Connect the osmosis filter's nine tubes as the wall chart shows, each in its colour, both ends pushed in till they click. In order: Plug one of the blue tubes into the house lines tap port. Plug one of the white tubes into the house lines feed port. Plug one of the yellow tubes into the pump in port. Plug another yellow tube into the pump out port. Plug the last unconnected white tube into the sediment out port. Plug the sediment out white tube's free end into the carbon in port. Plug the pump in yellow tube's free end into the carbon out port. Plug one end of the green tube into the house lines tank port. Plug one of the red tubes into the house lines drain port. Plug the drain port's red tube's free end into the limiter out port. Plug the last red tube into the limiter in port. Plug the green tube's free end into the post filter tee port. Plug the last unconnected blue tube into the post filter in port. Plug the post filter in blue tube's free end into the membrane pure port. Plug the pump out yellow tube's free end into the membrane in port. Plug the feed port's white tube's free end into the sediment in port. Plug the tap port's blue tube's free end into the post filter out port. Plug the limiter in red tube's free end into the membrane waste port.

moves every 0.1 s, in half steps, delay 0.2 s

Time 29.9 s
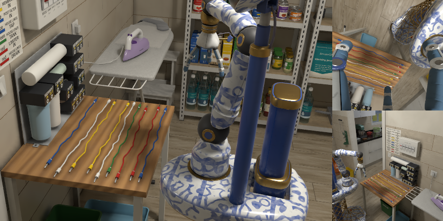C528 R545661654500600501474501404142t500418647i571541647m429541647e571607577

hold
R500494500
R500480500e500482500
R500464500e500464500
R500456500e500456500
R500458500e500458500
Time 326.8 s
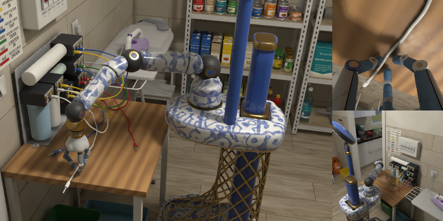C528 R422758610501600500599499485024t500480647i517510647m483510646e471664667

R500510500
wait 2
R500508500t500505500i496498500m503498500
R500506500
hold
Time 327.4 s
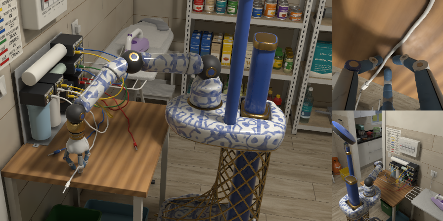C528 R422759610500600500599500485023t500480646i517510646m483510646e471665667

Rt500505500i496497500m503498500
Ri496497500
Rt500505500m503498500
Rt500505500i496498500m503498500
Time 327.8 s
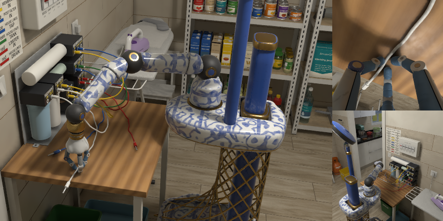C528 R422759610500600500599500485013t500486647i512507646m487508646e471665667

Rt500505500i496498500m503498500
R503506499t500505500i496498500m503498500
Rt500506500i496497500m504497500
Rt500507499i495497500m505497500
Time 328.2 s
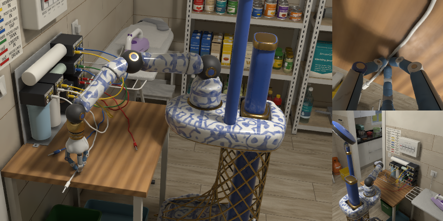C528 R421758610500600500599500484008t500489647i509506647m488507647e471665667

Rt500508499i494496499m505496499
Rt500504498i493495499m502498499
Ri494496498
Rt500513494i487492492m513492493
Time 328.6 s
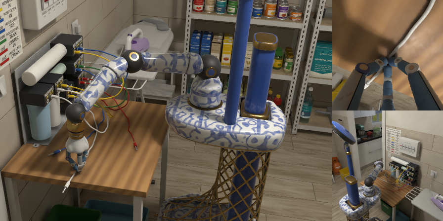C528 R422758610500600500599500485005t500490649i508505649m489507648e471664667

Rt500521489i478488484m523486485
Rt500527484i472484477m529483478
Rm524484480
Rm523484481
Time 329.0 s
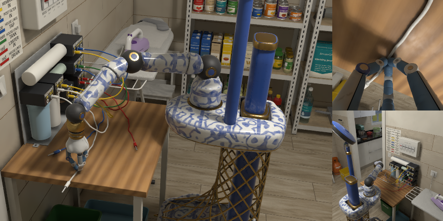C528 R422758610500600500599500484000t500492648i506504648m494506646e471665667

R503508499
R503500499
R503490502
R504472505
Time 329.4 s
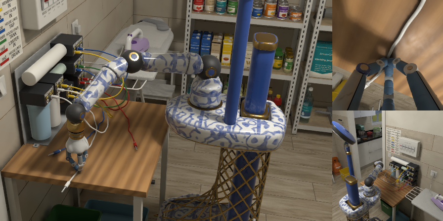C528 R422758610500600500599500485000t500492648i506503647m495506646e471664667

R502458508
R503456514
R507462519
R509476533
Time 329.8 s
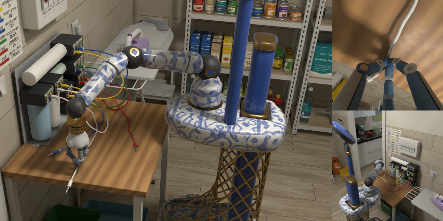C528 R422750612500600500599500485000t500493648i505503647m495507646e471659671

R513490545
R515502553
R517512554
R514522548
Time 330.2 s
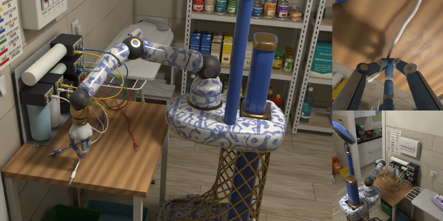C528 R425748621500600500599500485000t500493648i505503647m495507646e471652680

R511530538
R507532526
R504530515t500524485
R502522508t500516489i482490485m515488487
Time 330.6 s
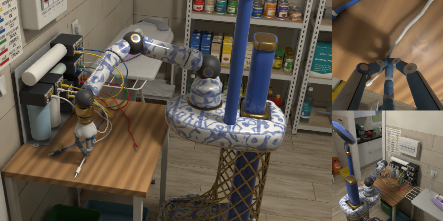C528 R428754629500600500599500485000t500493648i505503647m495507646e471652686

R501514503t500500496i499499495m500496496
Rt500489498i510506499m489503500
Rt500488499i512507500m487504501
R500496500t500488500i513508502m486506503
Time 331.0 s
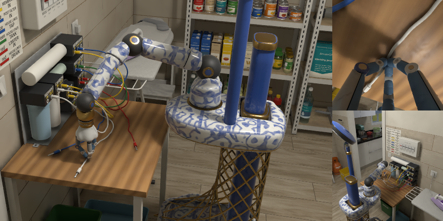C528 R428757630500600500599500485002t500489646i507504645m494505644e471653686

R500492500t500495500i507504501m494503501
R501480498t500499500i502501500
R499466497500502500500m501500500
R494460487
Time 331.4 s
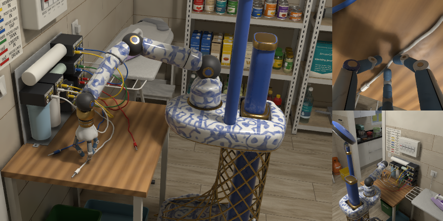C528 R428755630500600500599500485026t500479646i518510646m482510646e471652686

R486460474500504500500
R476468457500506500500
R471476447500508500500
R470480444500508500500
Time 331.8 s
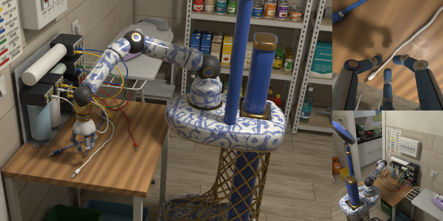C528 R425747624500600500598500482025t500479646i518510646m483510646e472651682

R473482446502508501500
R479486460501506503500
R486490474499504502500
R493494488
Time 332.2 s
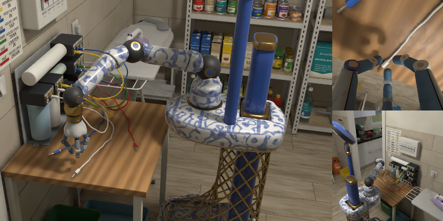C528 R419743613501600501597500476025t500479646i518510646m483510646e472656670

hold
hold
hold
hold
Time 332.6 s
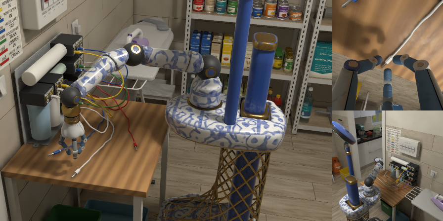C528 R418742612500600500597500475025t500479646i518510646m483510646e472657668

hold
hold
hold
hold
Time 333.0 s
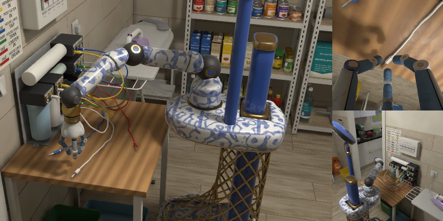C528 R418742612500600500597500475025t500479646i518510646m483510646e472657669

R500502500
R507510497500506500500
R515520496500510500500
R523532494500514500500
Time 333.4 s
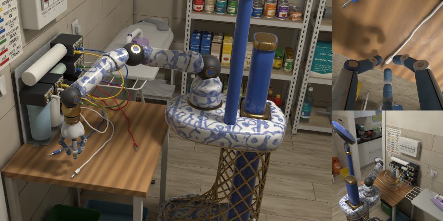C528 R418743612500600500596500473025t500479646i518510646m483510646e472657668

R529540493499518502500
R523538494499516502500
R517532497500510500500
R508528498
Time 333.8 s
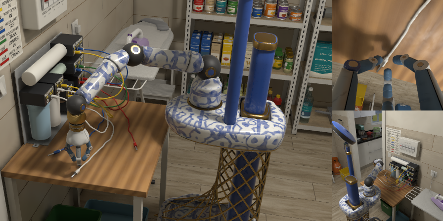C528 R424751610499600500593500462025t500479646i518510646m483510646e472658669

R500522500
R500518500
R500514500t500502500i498499500m502499500
R500512500t500504500i496498500m504498500
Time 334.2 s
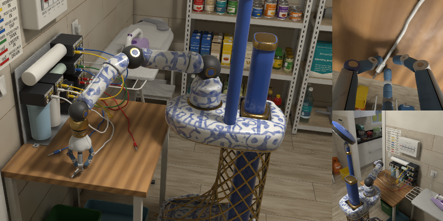C528 R425757610500600500592500460025t500479646i518510646m483510646e471660668

R500512500
R502508501t500504500i496498500m503498500
Rt500502499i497498498m503498498
Rt500509496i489494494m512493494
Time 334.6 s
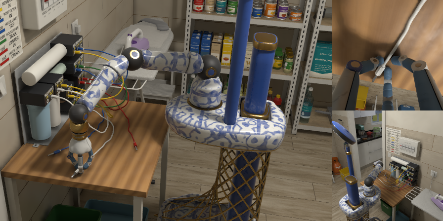C528 R425759610500600500592500461017t500483646i514508646m486508646e471662668

Rt500515492i481489488m521488488
Rt500518490i479488485m522487485
Ri481489487m515489489
hold
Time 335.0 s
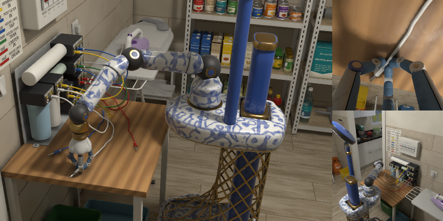C528 R425759610500600500592500460002t500487644i507505643m498504641e471662668

R501498498
R501488498
R500472500t500514493i485491490m510491492
R499456502t500508497i492495496m503495498
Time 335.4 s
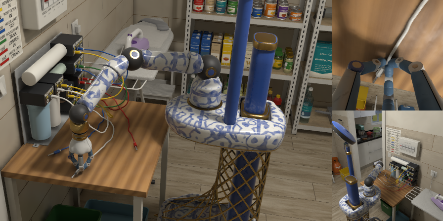C528 R425758610500600500592500461002t500487644i508505643m498504641e471661668

R499446502t500506498i495497498m500497500
R500452500i494496497m501496499
R503464499t500507497
R500480500m503496498
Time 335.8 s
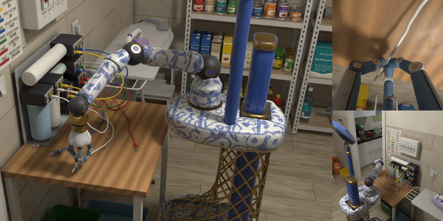C528 R425748610500600500592500461003t500486646i508505644m496504642e472655669

Rt500508496i493496496
R500500500
hold
R502500501500502500500
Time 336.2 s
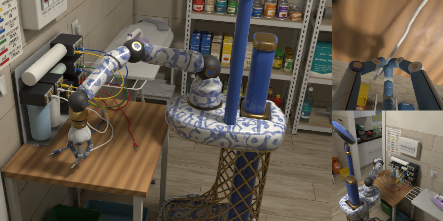C528 R425745610500600500592500461003t500486646i508505644m496504642e472654669

R498496506500506500500
R496488514500510500500
R493480524499516502500
R492472533499524502500
R491466539499530502500
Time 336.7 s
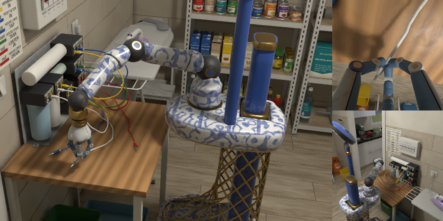C528 R424744612500600500589500455003t500486646i508505644m496504642e473651672

R488462540499534502500
R487460542499536502500t500510495i491494494m505495496
R490460541499536502500t500512494i488493493m508494495
R490460537499534502500t500514493i486491491m510492493
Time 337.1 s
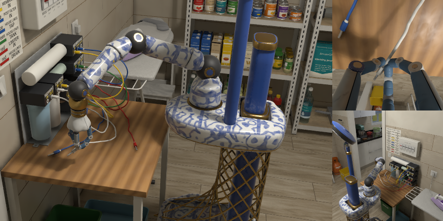C528 R422736620498600499576501435003t500486646i508505644m496504642e474644679

R488460536499536502500t500516492i484490489m512491492
R488462536499536502500t500518490i482489486m514489489
R490462534499536502500t500516491i484490488m512491491
R490462534499536502500t500518490i481489487m514489489
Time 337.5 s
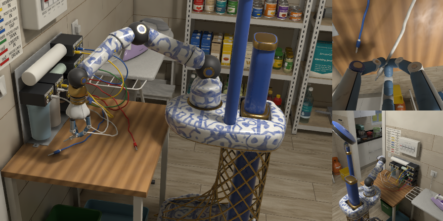C528 R419727629496600499555501417002t500487646i507505644m497504642e477637683

R488462533499534502500t500519489i480488485m515488488
R488462533501534503500
R490462534501536503500t500516491i483490488m513490491
R490460534498536503500t500514493i486491490m510491493
